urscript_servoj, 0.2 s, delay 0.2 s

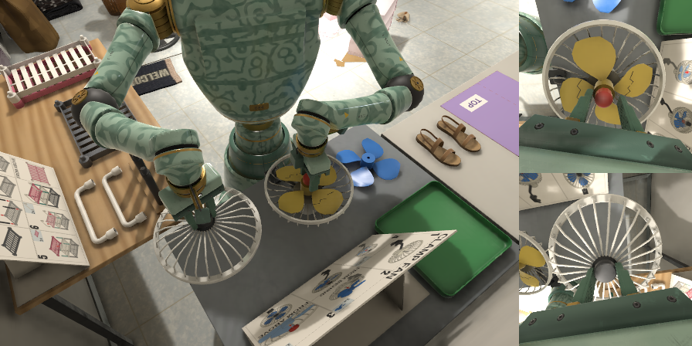R joints 86 27 -69 79 124 -130 66, 563 -168 248, 0 0 -100, 50 -87 0, 36. L joints 66 24 -64 105 116 -138 -136, 443 90 162, 0 1 -100, 98 20 0, 45. Torso joints 323. Base. Camera 948 -54 875, -61 3 -79, 13 99 -7
servoj([1.5028, 0.4735, -1.1965, 1.3827, 2.1555, -2.2738, 1.1448]) # right
rq_move(172) # right
servoj([1.1466, 0.4122, -1.1200, 1.8318, 2.0278, -2.4060, -2.3695]) # left
rq_move(152) # left
set_torso([0.323])
set_base([0.000, 0.000, 0.0000])

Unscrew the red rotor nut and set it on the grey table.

servoj([1.5009, 0.4733, -1.1961, 1.3826, 2.1537, -2.2729, 1.1441]) # right
rq_move(194) # right
servoj([1.0635, 0.3717, -1.0179, 1.8291, 2.0704, -2.5645, -2.9810]) # left
rq_move(150) # left
set_base([0.000, 0.000, 0.0003])
